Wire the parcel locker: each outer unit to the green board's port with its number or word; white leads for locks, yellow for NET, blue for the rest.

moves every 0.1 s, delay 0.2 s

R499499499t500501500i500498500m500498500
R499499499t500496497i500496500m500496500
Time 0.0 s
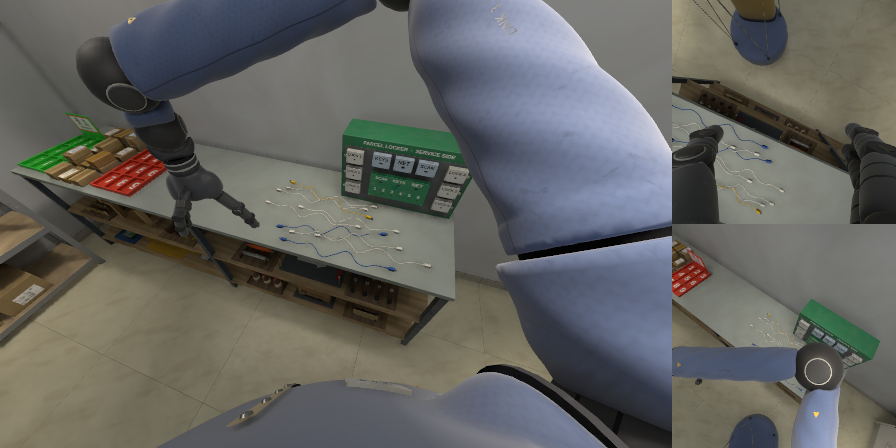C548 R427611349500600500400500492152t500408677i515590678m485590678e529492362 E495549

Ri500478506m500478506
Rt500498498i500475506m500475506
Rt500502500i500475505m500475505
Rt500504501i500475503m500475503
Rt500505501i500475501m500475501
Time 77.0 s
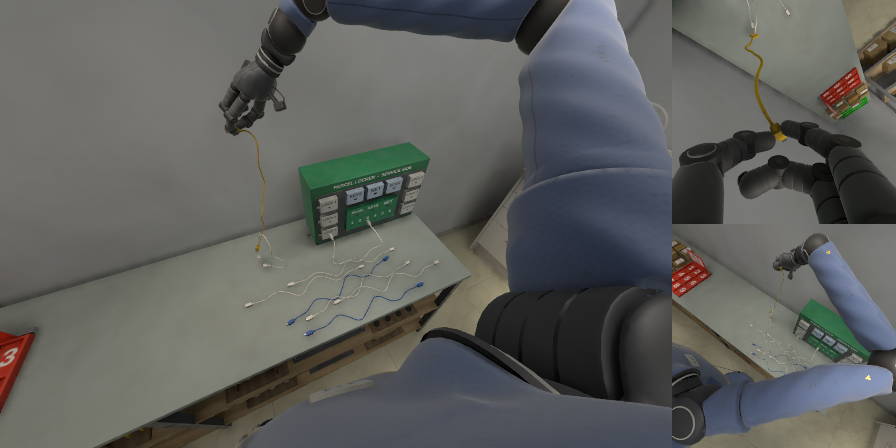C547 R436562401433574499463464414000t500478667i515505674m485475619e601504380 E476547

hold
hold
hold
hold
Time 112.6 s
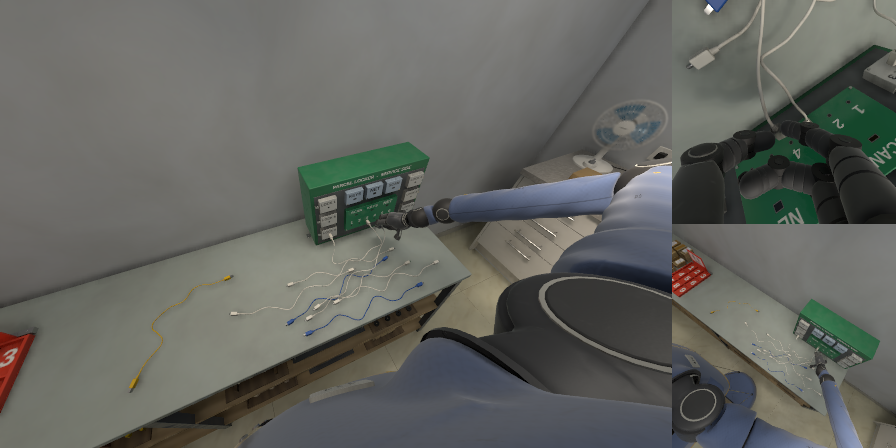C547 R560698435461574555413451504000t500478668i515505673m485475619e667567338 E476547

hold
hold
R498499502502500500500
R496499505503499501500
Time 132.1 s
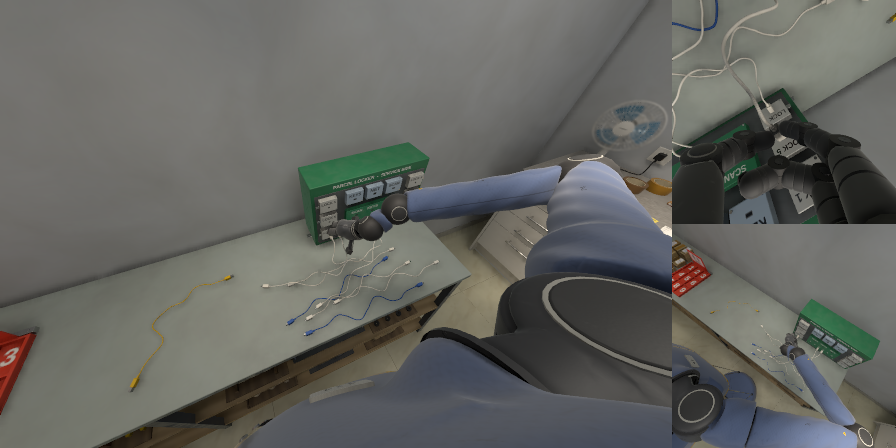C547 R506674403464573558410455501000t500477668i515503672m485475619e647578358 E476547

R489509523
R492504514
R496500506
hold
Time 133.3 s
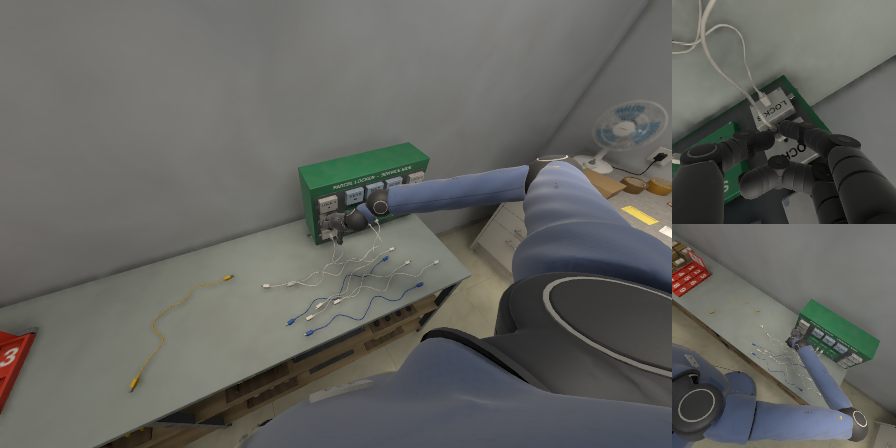C547 R500681417466574558410456503000t500477668i515503672m485475619e638581364 E476547

R497498504
R498499502
R498499501
hold
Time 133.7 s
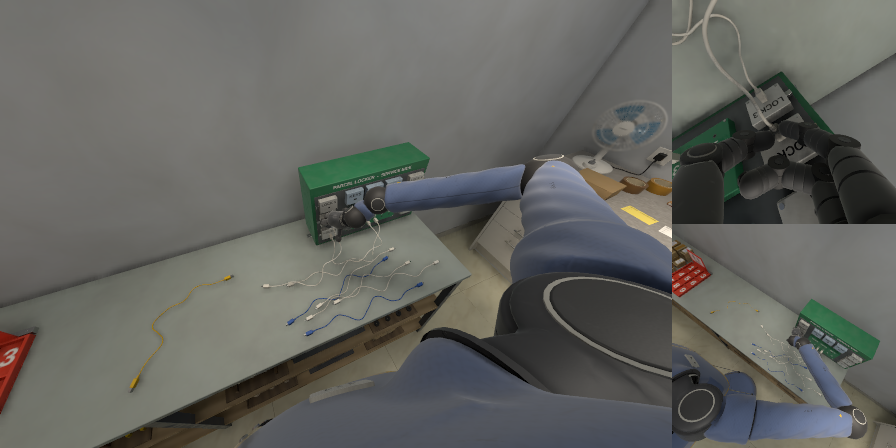C547 R499681420466574558410456502000t500477668i515502672m485475619e637581366 E476547

hold
Rt500511501
Rt500519499
Rt500519498
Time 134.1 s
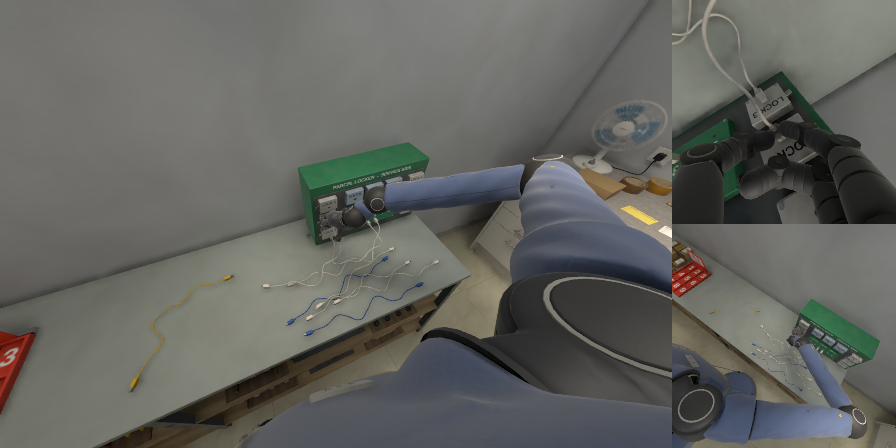C547 R499681420466574558410456502000t500477668i515502672m485475619e636581366 E476547

hold
Ri500482490
Ri500481489
hold
hold
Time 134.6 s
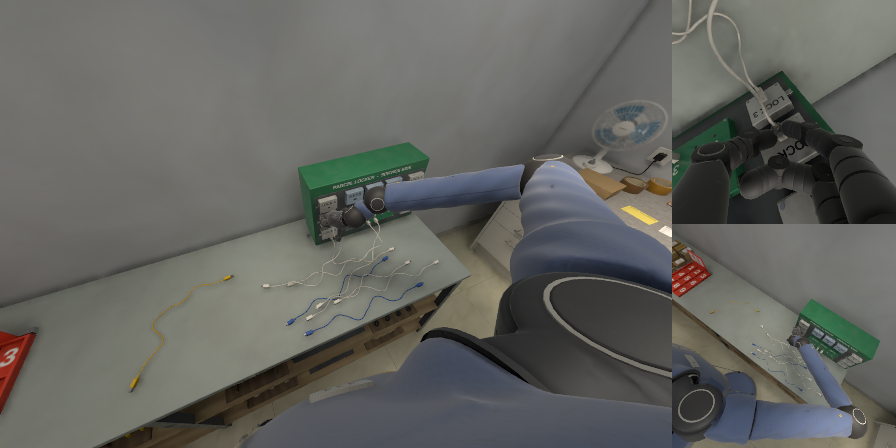C547 R499681421466574558410456503000t500480673i515505673m485475619e636581366 E476547

hold
R498499500500498500500
R499499501500497499500
R499499501499496499500
R499499502499497500500
hold
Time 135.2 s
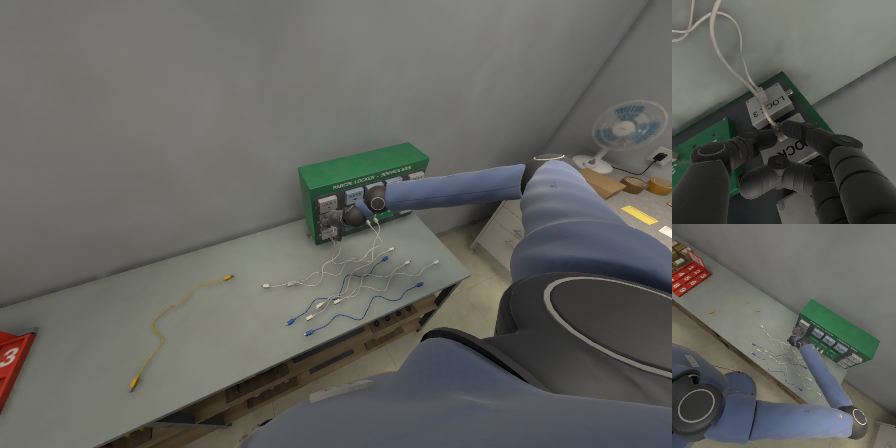C547 R499681421465575556410457500000t500480673i515505673m485475619e637581366 E476547

R499499499500499500500
hold
hold
hold
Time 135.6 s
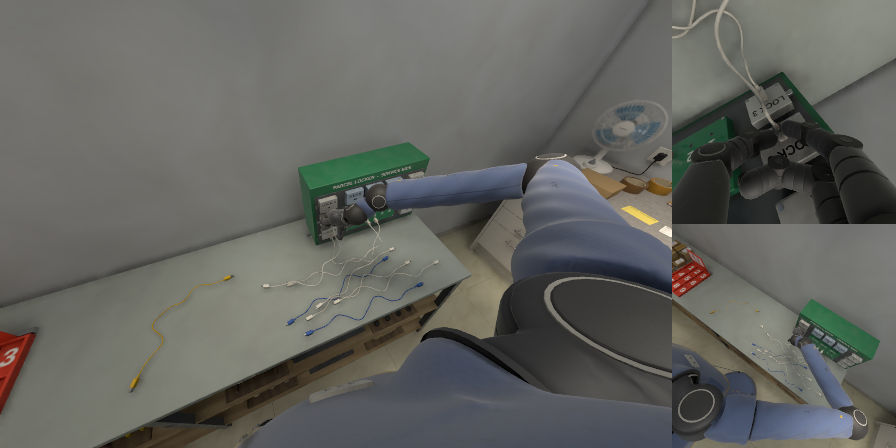C547 R499681421464575555410457498000t500481673i515506673m485475619e637580365 E476547

hold
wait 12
R499498498
hold
hold
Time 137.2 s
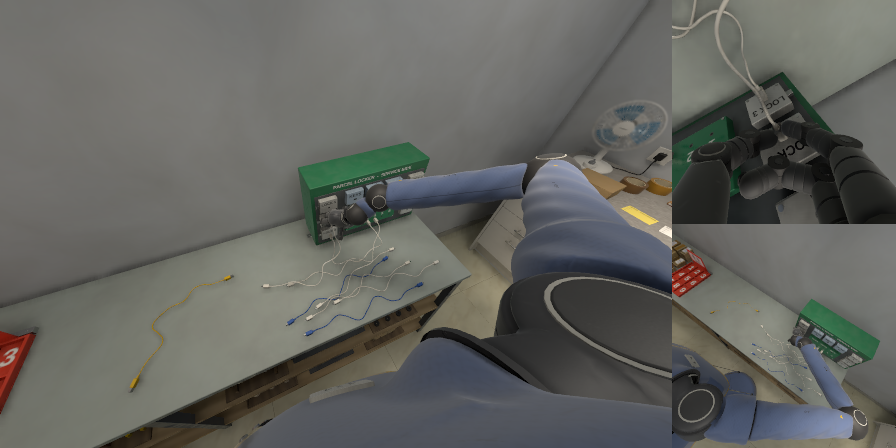C547 R499681421464575555410457498000t500481673i515506673m485475619e637580365 E476547

R500499498
hold
hold
hold
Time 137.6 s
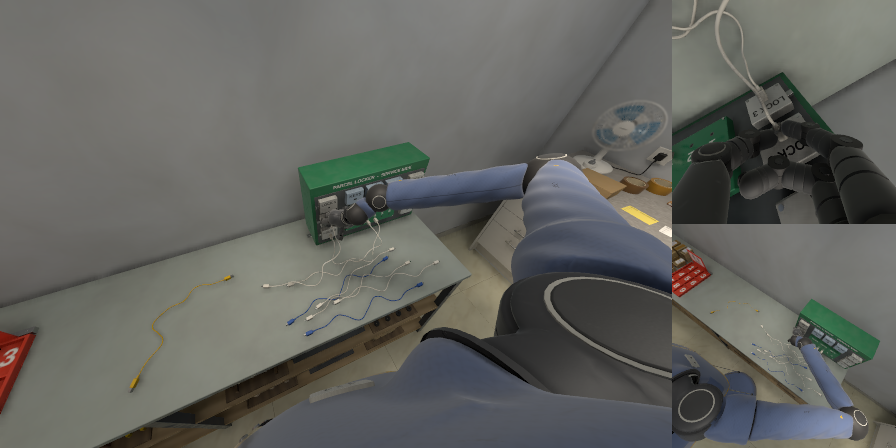C547 R499681421464575555410457498000t500481673i515506673m485475619e637580365 E476547

hold
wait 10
Rt500499499i500504503
Rt500484500i500514507
Rt500487498i500516507
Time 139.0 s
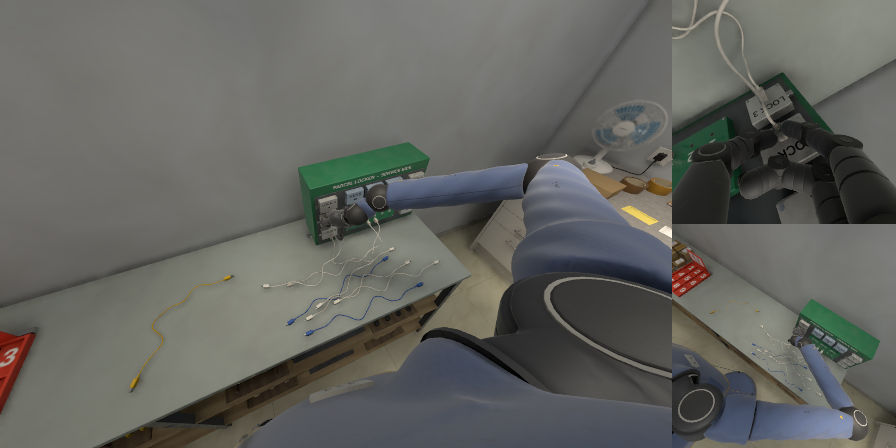C547 R499681421464575555410457498000t500480673i515506674m485475619e638580365 E476547

Rt500487498i500513506
Rt500497497i500500501
Rt500503498i500494498
Rt500505499i500492497
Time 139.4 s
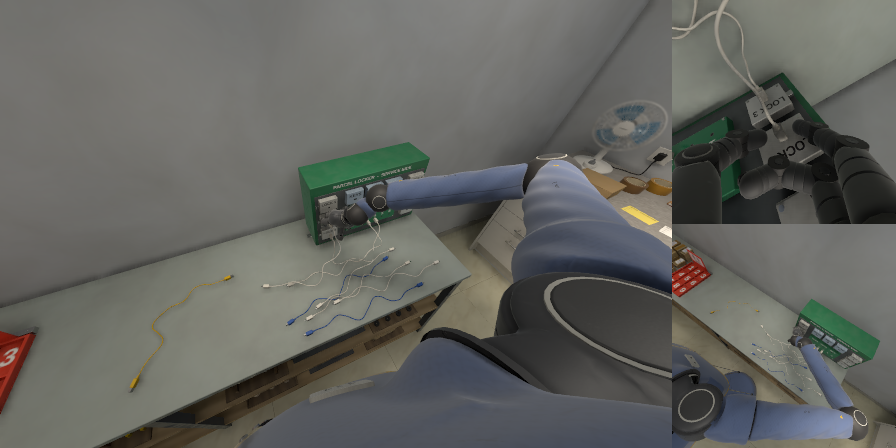C547 R499681421464575555410457498009t500466671i515521681m485475619e638580365 E476547

Rt500505500
Rt500503500
hold
hold
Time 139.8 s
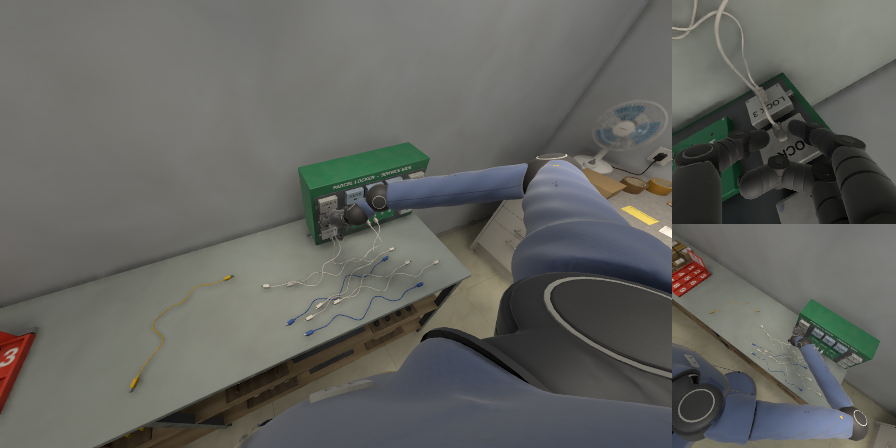C547 R499681421464575555410457498001t500471670i515514678m485475619e638580365 E476547

R498497497501499500500
R498497496502499499500
R499499496502499499500
R499500497
R499500498
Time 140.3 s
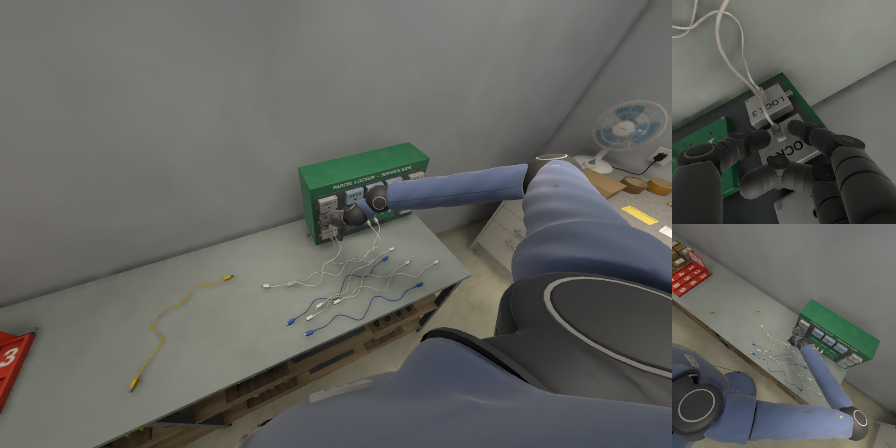C547 R499681420463574556409458496000t500472670i515513678m485475619e638581365 E476547

hold
hold
hold
Rt500507499i500484492
hold
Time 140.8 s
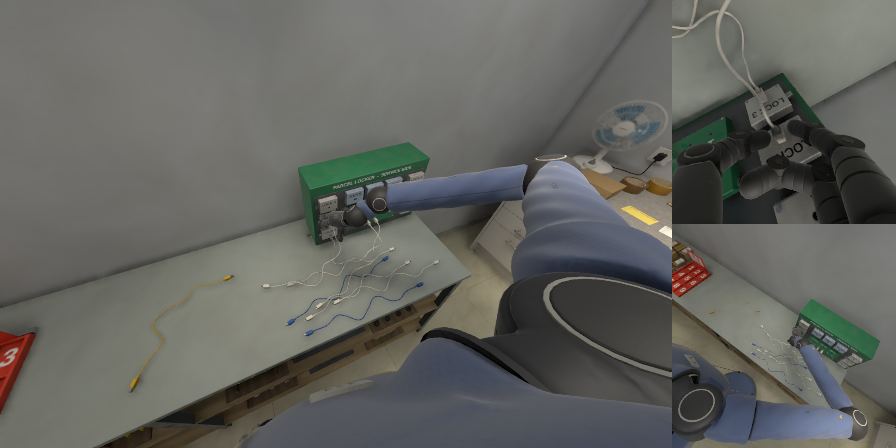C547 R499681420463574556409458496000t500472670i515513678m485475619e638581365 E476547

Ri500486492
Rt500508497i500488492
Rt500510495i500485490
Rt500511495
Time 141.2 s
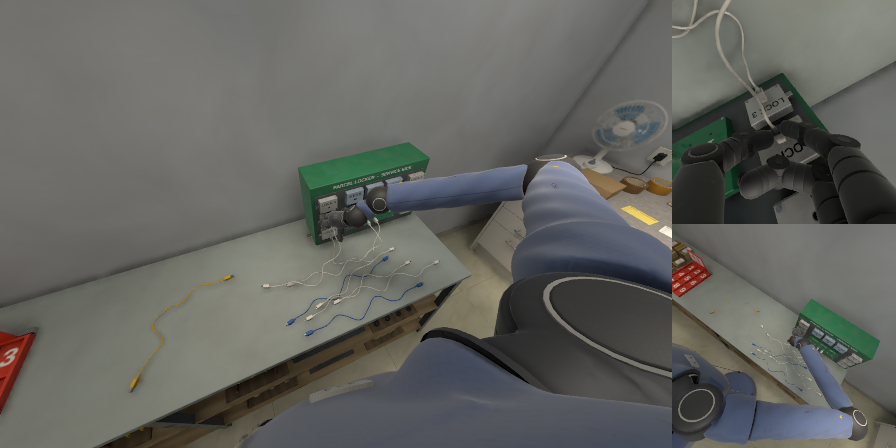C547 R499681420463574556409458496000t500476670i515503673m485475619e638581365 E476547

Rt500512494i500485491
Rt500512494
Rt500513494
hold
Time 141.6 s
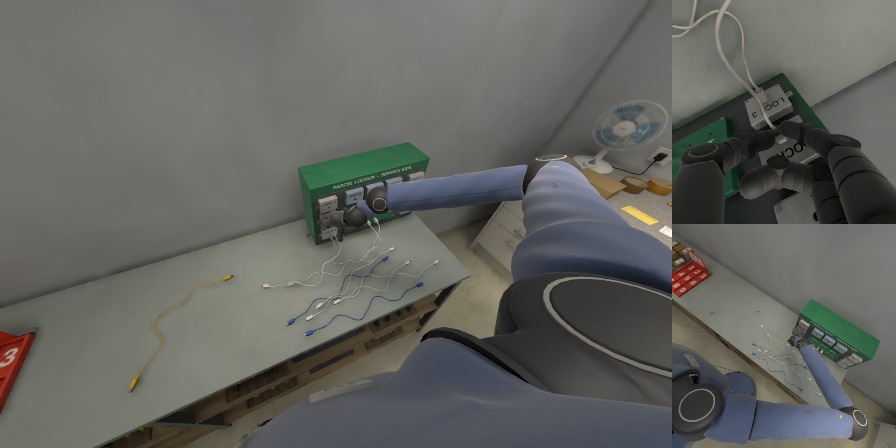C547 R499681420463574556409458496000t500478668i515503673m485475619e638581364 E476547

hold
Rt500517499
Rt500519498
Rt500518497
Ri500481489
